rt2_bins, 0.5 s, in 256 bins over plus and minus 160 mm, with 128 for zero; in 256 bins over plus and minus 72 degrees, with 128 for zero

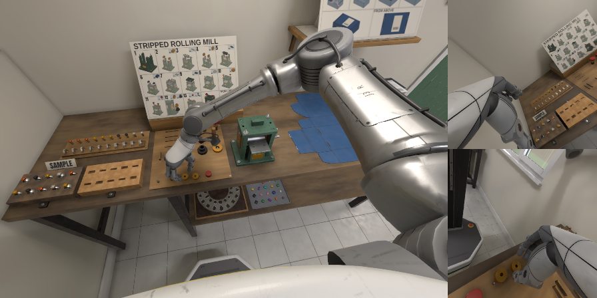R 478 83 40, 0 -1 -100, -52 86 0, 31, tips 15 27 134, 26 74 135, 7 74 135, -11 44 72. L 435 517 445, 0 0 -100, -100 0 0, 104, tips 9 10 133, 25 -112 135, 6 -113 135, -11 -113 131. Base. Head -9 51. Camera 129 -9 599, 61 -10 -78, -16 -99 0

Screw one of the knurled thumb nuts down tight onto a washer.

0 128 128 113 128 128 128 179 128 128 128 128 128 128 128 128 128 128 128 128 128 128 128 128 128 128 0 128 128 128 128 128 128 128 128 128 128 128 128 128 128 128 128 128
